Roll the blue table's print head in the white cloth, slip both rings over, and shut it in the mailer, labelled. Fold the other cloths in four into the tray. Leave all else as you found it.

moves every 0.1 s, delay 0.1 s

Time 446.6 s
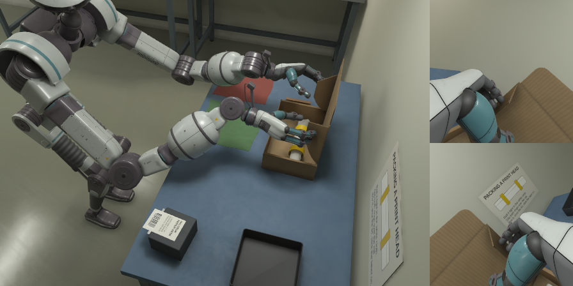C548 R576725468592528529530500404064t521517653i530605655m506598654e421765453 L594723518561528425422500437063t521484653i530399655m506401655e465767607

R502501503500498500500 Li500506500
Ri500495500
Li500504499
R500501500500500500500
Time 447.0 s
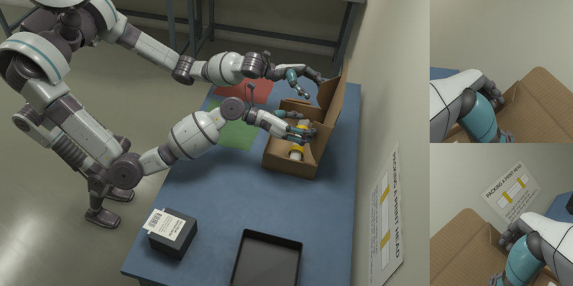C548 R577725469591527530531500405063t521517653i530601655m506599655e421764453 L594723517560528425422500438062t521484653i530402655m506401655e465766607

hold
Ri500498500
Li500501500
Ri500499500 L501500501
R499500498500501500500i500500499 L501500502500500500500i499500500
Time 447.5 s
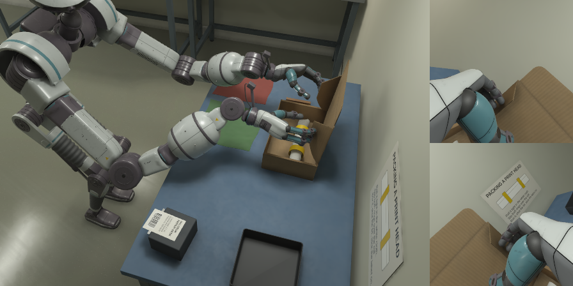C548 R577725469592527530531500405062t521517653i530600655m506599655e421765453 L594723517560528425422500438061t521484653i530403654m506401655e465766607

R498500495500502500500 L502500506500499500500
R496500492500503500500 L502501509500497500500
R496500489 L504501512500497500500i500500501e500500505
R497500487500502500500i500500501 L505501512500497500500e501499506
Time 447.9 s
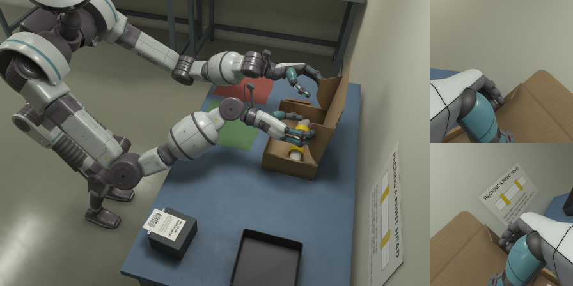C548 R575725466592527527528500404063t521517653i530601654m506599655e420766453 L594723521562527426424500436061t521484653i529402654m506401655e465767608

R499500485 L507500512i500499501
R500500486500501500500i500501501 L508501511
R500500488e497496492 L508500510
R500500492 L505500507i500500499
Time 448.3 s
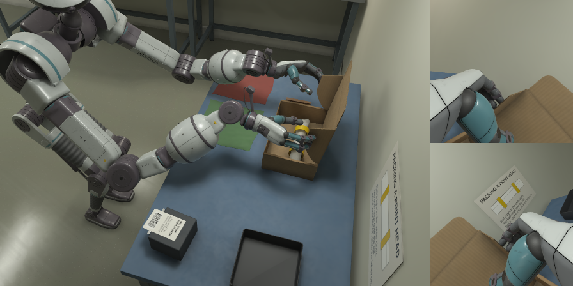C548 R575725460593527525526500404063t521517653i530602655m506599655e419765450 L597723525563528427425500434062t521484653i529401655m506401655e465766610

R500500495 L503499504i501500499
hold
hold
Ri500500499
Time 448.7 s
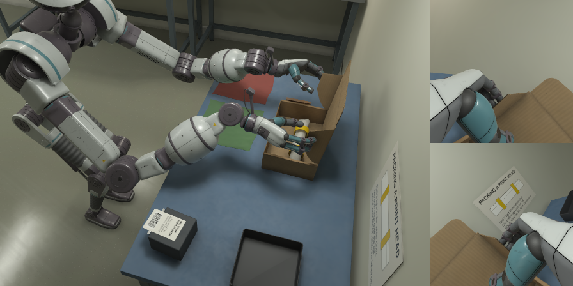C548 R575725459593527525526500404063t521517653i530602655m506599655e419764449 L598723526563528427425500434062t521484653i530401654m506401655e466766611

R500500500
Rt500497500i500503500m500503500 Lt500501500i500499500m500498500
Rt500494500i500506500m500506500 Lt500505500i500494500m500494500
Rt500491500i500509500m500509500 Lt500508500i500490500m500491500
Rt500489500i500510500m500510500 Lt500511500i499488500m500490500
